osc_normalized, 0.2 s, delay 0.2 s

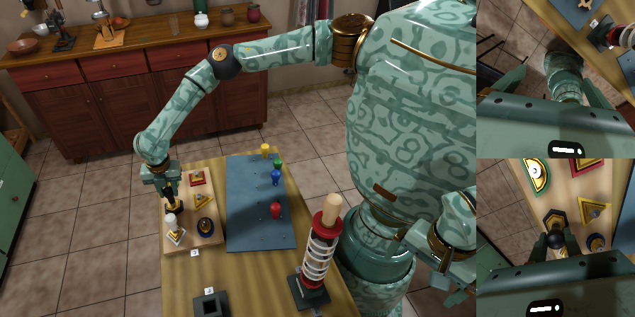R 528 -470 100, 1 0 -100, -84 54 0, 32. L 282 157 220, 4 0 -100, 0 -100 0, 110. Base. Camera 687 140 810, -42 -58 -70, -78 63 -6

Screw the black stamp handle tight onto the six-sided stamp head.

[0.003, 0.000, -0.001, -0.011, -0.002, -0.006, 0.16, 0.000, 0.000, 0.000, 0.000, 0.000, 0.000, -1.00, 0.000, 0.000, 0.000]
